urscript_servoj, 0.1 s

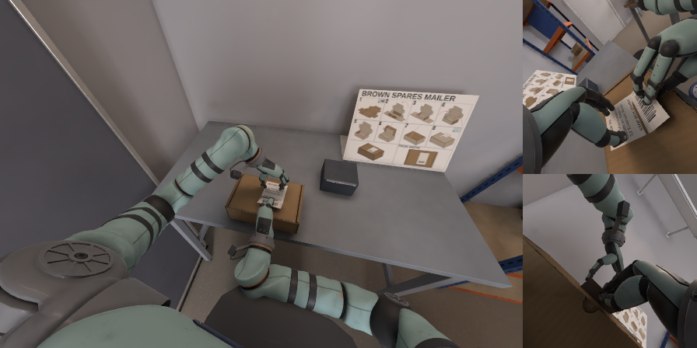R joints 42 0 -83 94 -25 -111 122, 393 136 98, 84 10 -53, 53 6 85, 0, tips 14 33 104, 18 42 105, 4 42 105. L joints 36 37 -19 107 102 -103 3, 459 147 104, 0 0 -100, -29 96 0, 40, tips 13 -13 104, 18 -66 105, 4 -66 105. Torso joints 264. Base. Head 22 43. Camera 123 33 569, 60 28 -75, 38 -93 -4
servoj([0.7290, -0.0055, -1.4507, 1.6326, -0.4341, -1.9403, 2.1267]) # right
rq_move(255) # right
set_thumb([0.014, 0.033, 0.104]) # right
set_index([0.018, 0.042, 0.105]) # right
set_middle([0.004, 0.042, 0.105]) # right
servoj([0.6311, 0.6491, -0.3252, 1.8691, 1.7741, -1.8032, 0.0559]) # left
rq_move(129) # left
set_thumb([0.013, -0.013, 0.104]) # left
set_index([0.018, -0.066, 0.105]) # left
set_middle([0.004, -0.066, 0.105]) # left
set_torso([0.264])
set_base([0.000, 0.000, 0.0000])
set_head([0.3874, 0.7505])

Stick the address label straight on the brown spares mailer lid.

set_thumb([0.015, 0.045, 0.099]) # right
set_index([0.017, 0.033, 0.102]) # right
set_middle([0.004, 0.038, 0.103]) # right
servoj([0.5986, 0.6032, -0.3168, 1.8525, 1.7228, -1.8004, 0.0203]) # left
rq_move(128) # left
set_base([0.000, 0.000, -0.0005])
